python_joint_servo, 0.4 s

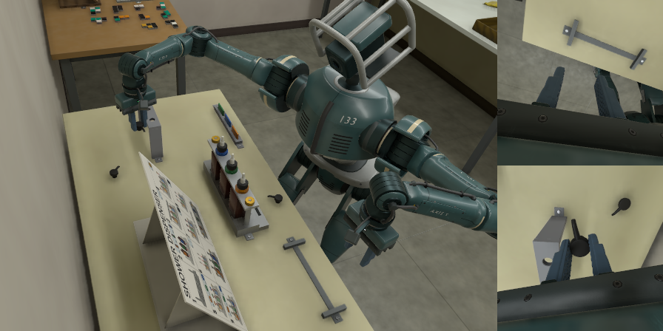R joints 122 73 -114 88 -82 97 -68, 439 -470 170, 1 0 -100, 99 -14 1, 25. L joints 118 63 -96 109 109 -104 31, 400 290 232, 0 -1 -100, -30 -95 0, 44. Torso joints 292. Base. Camera 1009 407 995, -58 -43 -69, -67 74 9
right.servo_j([2.137, 1.279, -1.995, 1.544, -1.423, 1.690, -1.194])
right.gripper.move(0.025)
left.servo_j([2.065, 1.091, -1.673, 1.904, 1.903, -1.807, 0.540])
left.gripper.move(0.044)
torso.move(0.292)
base.move(0.000, 0.000, 0.000)

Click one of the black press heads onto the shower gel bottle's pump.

right.servo_j([2.209, 1.283, -1.936, 1.844, -1.329, 1.759, -1.451])
right.gripper.move(0.000)
left.servo_j([2.063, 1.093, -1.673, 1.906, 1.902, -1.805, 0.540])
